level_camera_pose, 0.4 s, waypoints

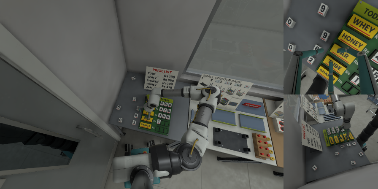R 19 1093 373, -22 97 4, 95 22 -21, 56, tips 0 -34 200, 29 17 199, -29 18 199. Base. Camera 1154, 0 89 46, 100 0 0
R505773343478597504595522479056t500500500i500500500m500500500 B500500500

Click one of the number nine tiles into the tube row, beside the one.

R488776358470595506593531481057t500501500i501500500 B500501500
